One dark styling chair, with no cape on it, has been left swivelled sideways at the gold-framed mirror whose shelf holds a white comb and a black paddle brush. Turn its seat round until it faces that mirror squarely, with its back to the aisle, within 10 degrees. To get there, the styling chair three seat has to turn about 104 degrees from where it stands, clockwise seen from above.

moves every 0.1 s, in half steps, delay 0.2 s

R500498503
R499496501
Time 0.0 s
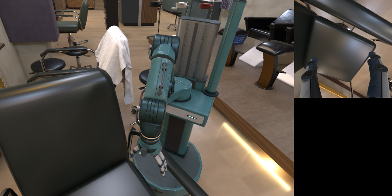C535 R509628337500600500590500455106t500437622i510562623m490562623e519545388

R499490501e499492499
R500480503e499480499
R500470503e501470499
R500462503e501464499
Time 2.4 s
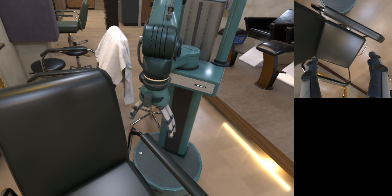C535 R509581337500600500589500455106t500437622i510562623m490562623e519500388

R500458503e499460499
R500458503e499460499
R499462501e500460497
R499470501e500462494
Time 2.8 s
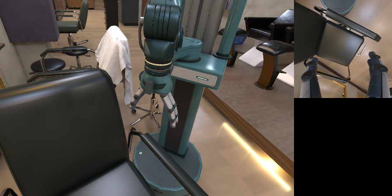C535 R509572337500600500590500455106t500437622i510562623m490562623e519491388

R499480504e498472496
R499488504
hold
hold
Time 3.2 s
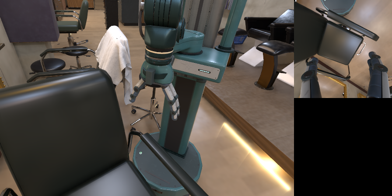C535 R509566337500600500590500455106t500437622i510562623m490562623e519483387

hold
R497498506
R486496517500502500500
R471494530499506499500
R453492546499508499500
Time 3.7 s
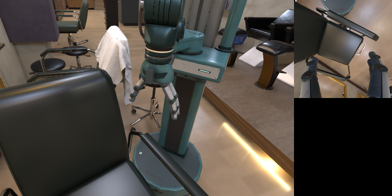C535 R509566337500600500589500455106t500437622i510562623m490562623e519483388

R439492558500510500500
R431494567500512500500
R427496571500512500500
R424496574501512501500
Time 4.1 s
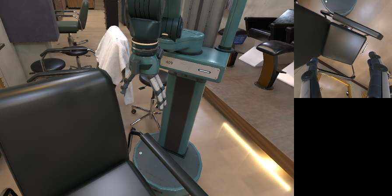C535 R500565346500600500587499450106t500437622i510562623m490562623e515481395

R423496573501514501500
R424498571500514500500
R425500573500512500500
R425502573501512501500
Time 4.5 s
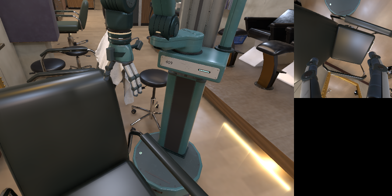C535 R483564361500600500581500442106t500437622i510562623m490562623e508479405

R425504573501514501500
R425508570500514500500
R425510570499512499500
R427514571499512499500
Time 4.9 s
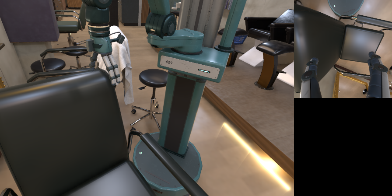C535 R466565377500600500575500434106t500437622i510562623m490562623e501480413

R427518571496514499500
R428522570494514497500
R428526567493512496500
R436526558496512496500
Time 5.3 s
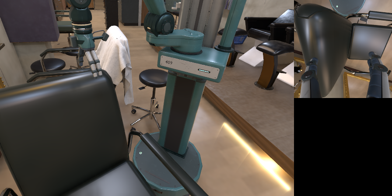C535 R450568392502600498568497427106t500437622i510562623m490562623e491483420

R446526551497510497500
R461522538497508500500
R475514526
R490506513501502501500
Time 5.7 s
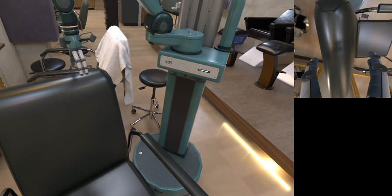C535 R435574405506600494562491422106t500437622i510562623m490562623e479489425

hold
hold
hold
hold
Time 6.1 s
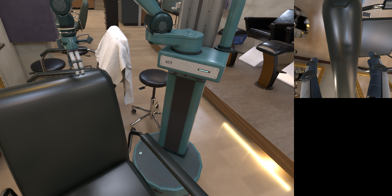C535 R432577408505600493560492420106t500437622i510562623m490562623e476491427

R503498500
hold
R504496498
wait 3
R504526501
